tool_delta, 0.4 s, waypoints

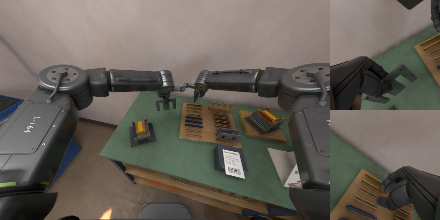R 187 444 519, -5 100 -6, 34 7 94, 14, tips 13 26 104, 20 52 105, 5 53 105, -8 34 55, -18 33 50. L 7 416 466, 4 100 -6, 12 -7 -99, 0, tips 13 -32 104, 20 -45 106, 6 -45 105, -8 -35 47, -18 -35 43. Base. Head 0 46. Camera 1463, 0 72 69, 100 0 0

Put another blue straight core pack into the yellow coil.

R477482545493496483499t499500500i500500500m500500500r500501500l501500499 L500500499500500500499t502484493i498510496m498509496r500501500l500500500 B500500500 E501500
